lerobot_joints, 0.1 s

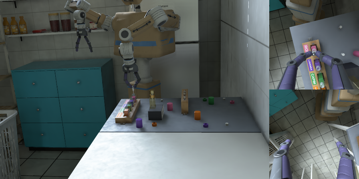R joints 132 42 -105 126 -83 33 82, 308 -269 307, 0 0 -100, 0 100 0, 126, tips 0 -74 146, 0 74 147. L joints 105 20 -127 80 -62 33 79, 400 224 128, -24 -10 -97, -31 95 -2, 8, tips 0 12 146, 0 -13 146. Torso joints 563. Base. Camera 1704 1317 581, -74 -61 -27, -62 78 -7
{"right_j1.pos": 132.3, "right_j2.pos": 41.8, "right_j3.pos": -104.9, "right_j4.pos": 126.0, "right_j5.pos": -83.0, "right_j6.pos": 32.6, "right_j7.pos": 82.3, "right_grip.pos": 100, "right_thumb_x.pos": 0.0, "right_thumb_y.pos": -74.4, "right_thumb_z.pos": 146.1, "right_index_x.pos": 0.0, "right_index_y.pos": 73.7, "right_index_z.pos": 146.7, "left_j1.pos": 104.9, "left_j2.pos": 19.7, "left_j3.pos": -127.4, "left_j4.pos": 80.4, "left_j5.pos": -61.7, "left_j6.pos": 33.1, "left_j7.pos": 78.6, "left_grip.pos": 6, "left_thumb_x.pos": 0.0, "left_thumb_y.pos": 11.7, "left_thumb_z.pos": 146.0, "left_index_x.pos": 0.0, "left_index_y.pos": -12.8, "left_index_z.pos": 146.5, "t1.pos": 563.4, "forward.pos": 0.0, "left.pos": 0.0, "turn_left.pos": 0.0}

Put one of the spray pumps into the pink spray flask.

{"right_j1.pos": 132.2, "right_j2.pos": 41.9, "right_j3.pos": -105.0, "right_j4.pos": 126.1, "right_j5.pos": -82.9, "right_j6.pos": 32.5, "right_j7.pos": 82.4, "right_grip.pos": 100, "right_thumb_x.pos": 0.0, "right_thumb_y.pos": -74.4, "right_thumb_z.pos": 146.1, "right_index_x.pos": 0.0, "right_index_y.pos": 73.6, "right_index_z.pos": 146.8, "left_j1.pos": 102.3, "left_j2.pos": 19.6, "left_j3.pos": -127.0, "left_j4.pos": 79.2, "left_j5.pos": -61.0, "left_j6.pos": 31.2, "left_j7.pos": 78.1, "left_grip.pos": 0, "left_thumb_x.pos": 0.0, "left_thumb_y.pos": 8.5, "left_thumb_z.pos": 144.8, "left_index_x.pos": 0.0, "left_index_y.pos": -8.4, "left_index_z.pos": 145.3, "t1.pos": 564.0, "forward.pos": 0.0, "left.pos": 0.0, "turn_left.pos": 0.0}
